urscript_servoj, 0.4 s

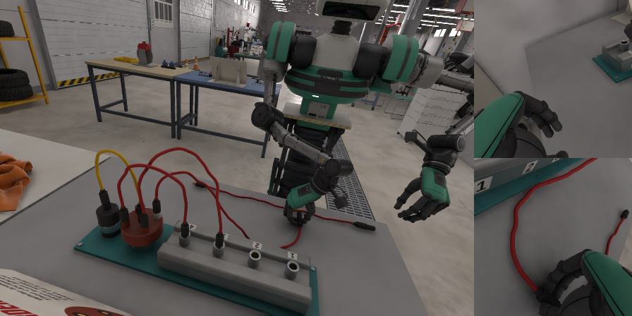R joints 38 -3 -53 65 13 -109 122, 426 6 22, -19 23 -96, 17 -95 -26, 12, tips 17 34 123, 24 62 125, 6 61 124, -11 43 55, -22 42 51. L joints 34 86 -62 125 41 -33 72, 410 260 143, 3 -33 -94, -100 -8 0, 25, tips 16 -27 124, 24 -67 125, 7 -66 125, -10 -40 66, -21 -39 59. Torso joints 360. Base. Camera 1018 -91 523, -85 -19 -48, -28 95 11
servoj([0.6573, -0.0577, -0.9313, 1.1391, 0.2204, -1.9111, 2.1327]) # right
rq_move(222) # right
set_thumb([0.017, 0.034, 0.123]) # right
set_index([0.024, 0.062, 0.125]) # right
set_middle([0.006, 0.061, 0.124]) # right
set_ring([-0.011, 0.043, 0.055]) # right
set_little([-0.022, 0.042, 0.051]) # right
servoj([0.5958, 1.4967, -1.0783, 2.1776, 0.7131, -0.5749, 1.2608]) # left
rq_move(189) # left
set_thumb([0.016, -0.027, 0.124]) # left
set_index([0.024, -0.067, 0.125]) # left
set_middle([0.007, -0.066, 0.125]) # left
set_ring([-0.010, -0.040, 0.066]) # left
set_little([-0.021, -0.039, 0.059]) # left
set_torso([0.360])
set_base([0.000, 0.000, 0.0000])

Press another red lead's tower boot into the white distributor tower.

servoj([0.6609, -0.0359, -0.9599, 1.1632, 0.2453, -1.9001, 2.1591]) # right
rq_move(209) # right
set_thumb([0.017, 0.031, 0.124]) # right
set_index([0.024, 0.065, 0.125]) # right
set_middle([0.006, 0.062, 0.124]) # right
set_little([-0.021, 0.042, 0.051]) # right
rq_move(170) # left
set_thumb([0.015, -0.023, 0.124]) # left
set_index([0.024, -0.071, 0.125]) # left
set_middle([0.007, -0.070, 0.125]) # left
set_base([0.000, 0.000, -0.0001])
